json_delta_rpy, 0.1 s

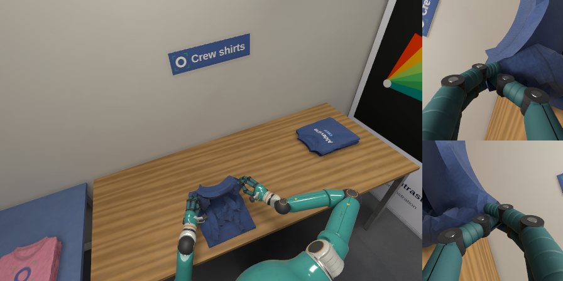R 548 -123 220, 89 46 -5, 18 -26 95, 0, tips 0 0 145, 12 -3 145, -12 9 149. L 552 118 216, 89 -45 -5, -19 -26 -95, 0, tips 0 3 145, 12 3 145, -12 -9 149. Base. Camera -124 170 1185, 72 -18 -67, -34 -93 -11

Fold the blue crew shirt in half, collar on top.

{"right": {"position": {"x": -0.8, "y": 0.0, "z": -1.4}, "rotation": {"roll": 0.2, "pitch": 3.7, "yaw": -0.1}}, "left": {"position": {"x": -1.0, "y": -0.3, "z": -0.7}, "rotation": {"roll": 0.0, "pitch": 3.6, "yaw": 0.0}, "thumb": {"thumb_x": 0.0, "thumb_y": -3.0, "thumb_z": -2.5}, "index": {"index_x": 0.0, "index_y": 2.6, "index_z": -1.6}, "middle": {"middle_x": 0.0, "middle_y": 2.5, "middle_z": -2.0}}}
